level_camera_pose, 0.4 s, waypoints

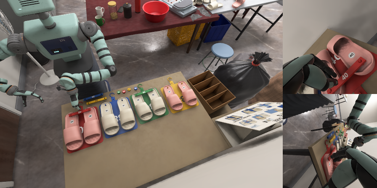R -711 789 387, 18 84 -51, 94 0 33, 81, tips 12 -13 102, 18 92 103, 4 92 104. L -428 825 377, -2 100 -1, -34 0 94, 3, tips 12 -31 104, 18 -45 106, 4 -48 105. Base. Camera 1715, 0 86 50, 100 0 0
R322697347518584449594500533081t500500500i500500500m500500500 L393706344498600499466500594003t500500500i500500500m500500500 B500500500

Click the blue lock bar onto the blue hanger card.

Ri500499500 L402709363499600500467500595031t501514500i499485499m500487500
